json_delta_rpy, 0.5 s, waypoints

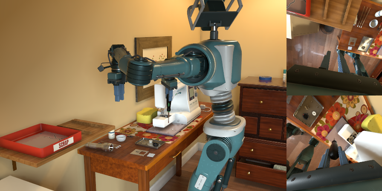R 326 -143 1005, 11 -21 -97, 79 -57 21, 25. L 358 328 1095, 1 0 -100, 1 -100 0, 24. Base. Camera -365 1397 1382, 48 -85 -21, -87 -49 -2

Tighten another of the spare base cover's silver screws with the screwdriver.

{"right": {"position": {"x": -7.0, "y": -24.5, "z": -26.0}, "rotation": {"roll": -3.5, "pitch": 5.7, "yaw": 23.1}, "grip": 0.00}, "left": {"position": {"x": 0.2, "y": -0.1, "z": 0.0}, "rotation": {"roll": 0.5, "pitch": -0.1, "yaw": -0.4}, "grip": 0.23}, "base": {"forward": -0.5, "left": -0.2, "turn_left": 0.0}}
